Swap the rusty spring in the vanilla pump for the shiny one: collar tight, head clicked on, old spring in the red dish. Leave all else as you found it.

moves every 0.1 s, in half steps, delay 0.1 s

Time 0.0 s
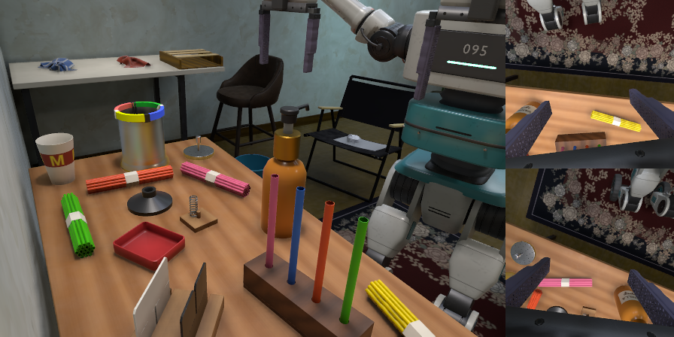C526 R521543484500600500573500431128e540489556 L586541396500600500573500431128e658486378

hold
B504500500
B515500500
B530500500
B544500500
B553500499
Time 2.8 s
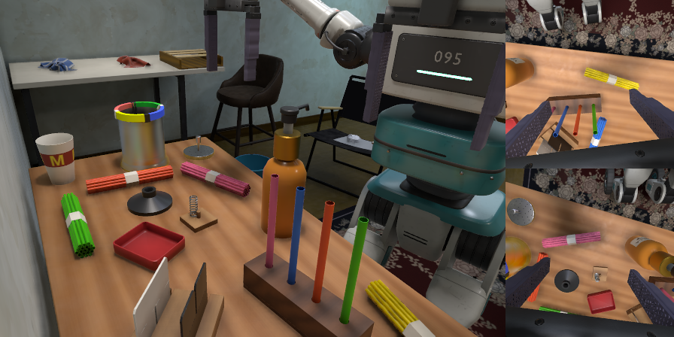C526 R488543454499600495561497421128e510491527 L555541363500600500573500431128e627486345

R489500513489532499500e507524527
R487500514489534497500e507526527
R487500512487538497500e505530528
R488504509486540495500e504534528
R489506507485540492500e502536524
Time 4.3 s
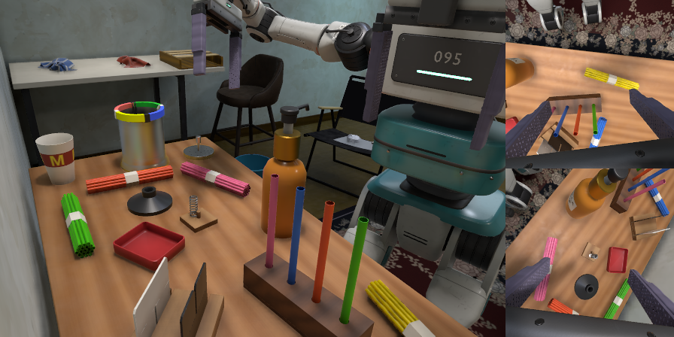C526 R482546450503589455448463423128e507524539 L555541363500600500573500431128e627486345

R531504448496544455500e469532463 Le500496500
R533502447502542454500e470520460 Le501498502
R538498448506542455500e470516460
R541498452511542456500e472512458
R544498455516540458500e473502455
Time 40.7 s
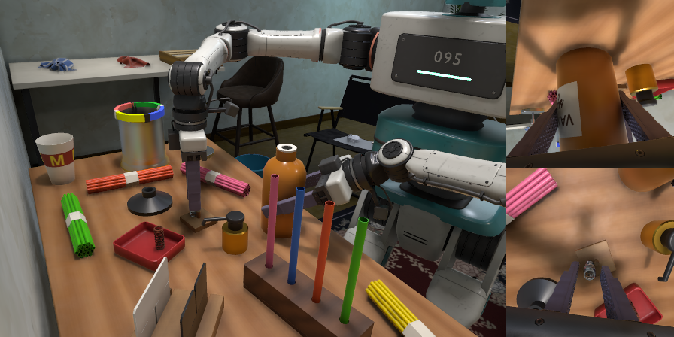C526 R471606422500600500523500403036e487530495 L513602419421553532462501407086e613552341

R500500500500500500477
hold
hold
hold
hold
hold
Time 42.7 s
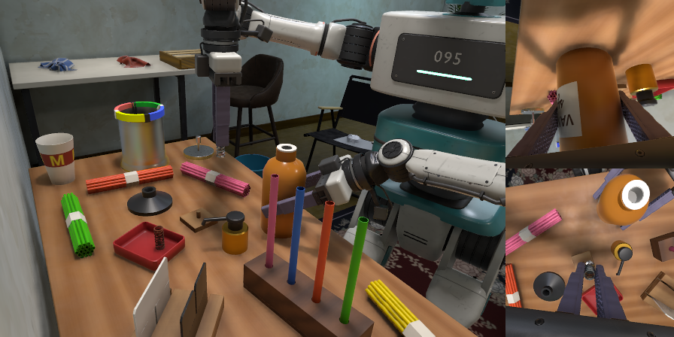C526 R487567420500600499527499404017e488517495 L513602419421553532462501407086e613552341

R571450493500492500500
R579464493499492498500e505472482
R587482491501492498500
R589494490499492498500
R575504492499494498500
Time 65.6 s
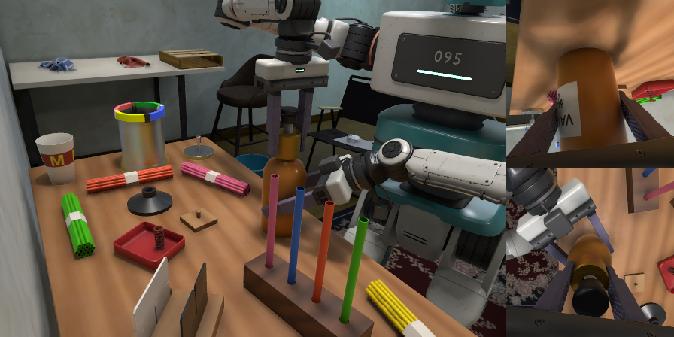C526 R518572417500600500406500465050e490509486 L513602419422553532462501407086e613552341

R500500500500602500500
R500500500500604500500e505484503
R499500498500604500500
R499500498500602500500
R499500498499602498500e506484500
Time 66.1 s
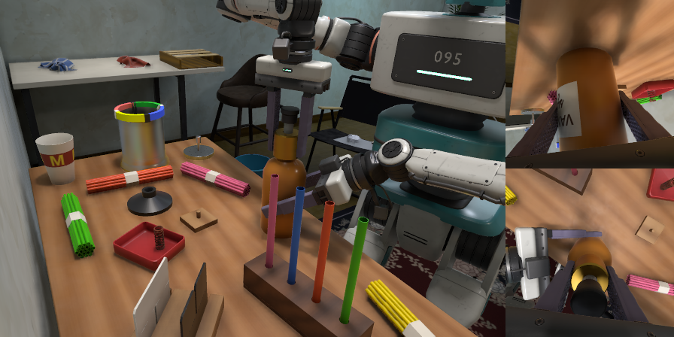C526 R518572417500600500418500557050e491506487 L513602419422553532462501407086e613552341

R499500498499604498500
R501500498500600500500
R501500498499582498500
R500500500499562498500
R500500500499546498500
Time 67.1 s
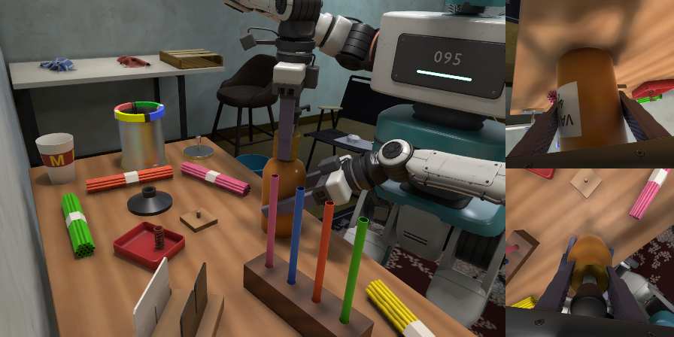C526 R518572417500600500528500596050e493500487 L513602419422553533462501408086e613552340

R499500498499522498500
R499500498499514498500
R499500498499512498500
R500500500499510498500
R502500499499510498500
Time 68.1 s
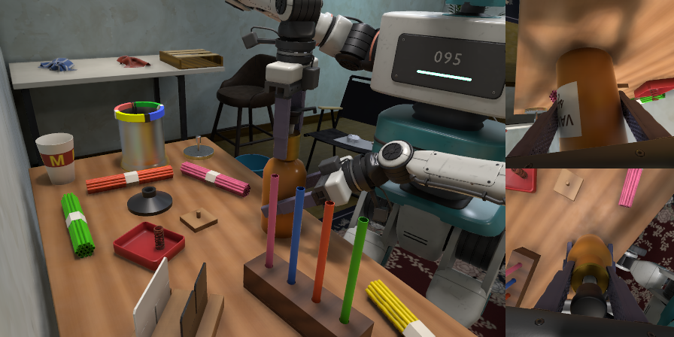C526 R518572417500600500550500587050e493499487 L513602420422553535459501409086e613551340

hold
hold
hold
hold
hold
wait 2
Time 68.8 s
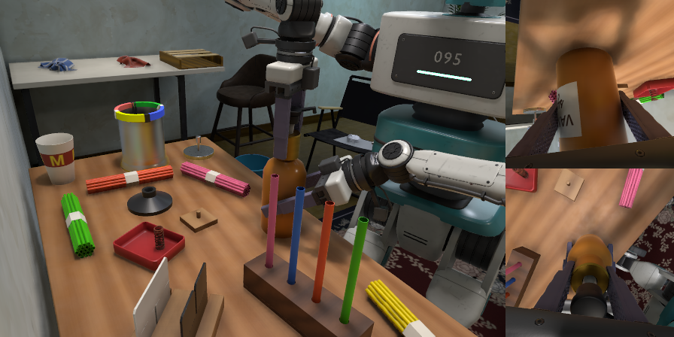C526 R518572417500600500548500587050e493500488 L513602420422552534460501408086e613552340

R500500500500500500530 L500500500500500500540
L500500500500500500540
L500500500500500500540
L500500500500500500540
L500500500500500500540
L499500498500500500525
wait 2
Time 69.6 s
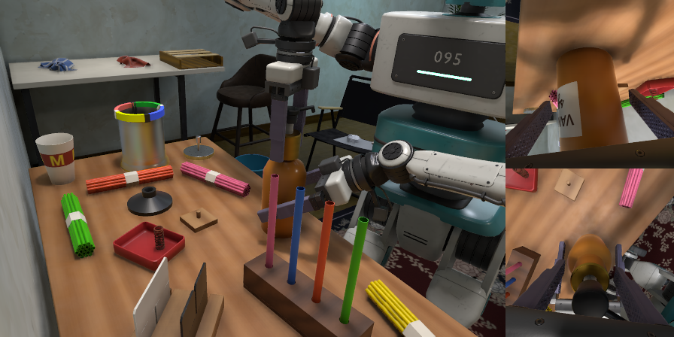C526 R518572417500600500549500587080e493500488 L513601420422552534460501408126e613552340

hold
hold
hold
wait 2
R500476500 L519482493
R500448500 L537462484
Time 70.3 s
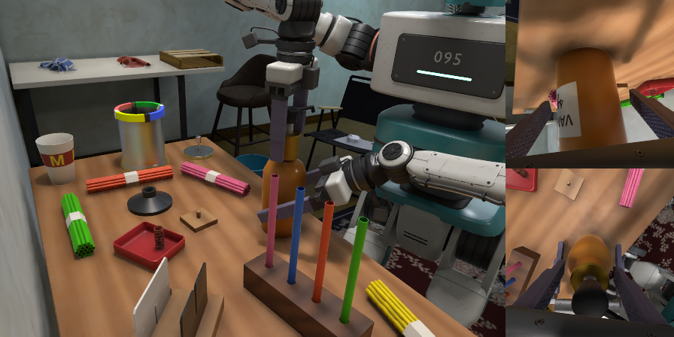C526 R518572417500600500548500587080e493500488 L513601419422552534460501408128e613552340

R502426499 L548446479
R500416500 L550440478
R500412500 L548432479
R500416500 L546426479
R502434499 L545420482
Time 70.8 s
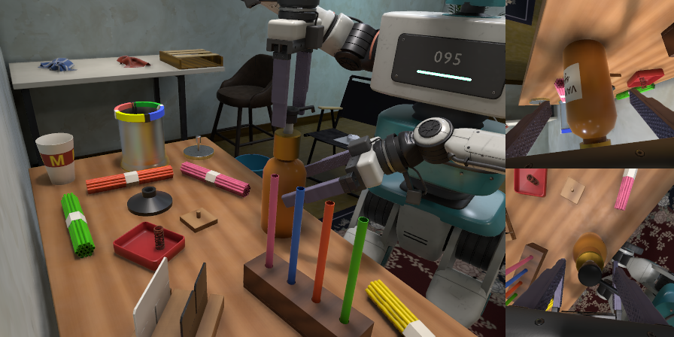C526 R518553417500600500549500587080e496493489 L525587414422552534461500408128e624541332

R500456500 L541420483499500498500
R500478500 L532434487
L523454492
L511476495
hold
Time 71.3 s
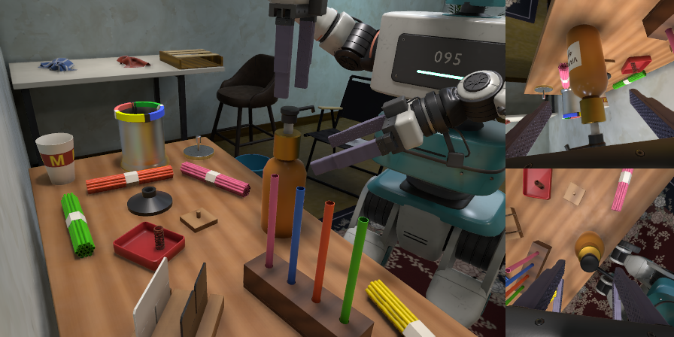C526 R518542417500600500548500588080e498490488 L535569410422553534461500408128e634524329

hold
hold
hold
L500500500
hold
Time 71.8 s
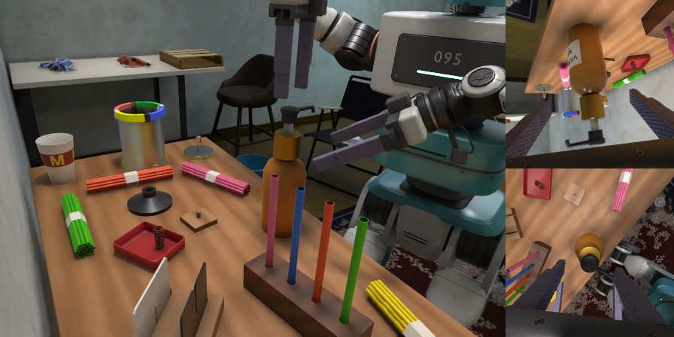C526 R518542417500600500548500587080e498490488 L535568410422553534461501408128e635523329

hold
hold
hold
hold
hold
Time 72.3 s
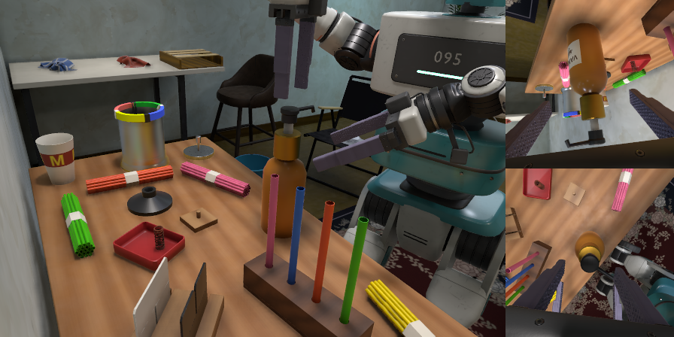C526 R518542417500600500548500587080e498490488 L535568410422553534460501408128e635523329

done
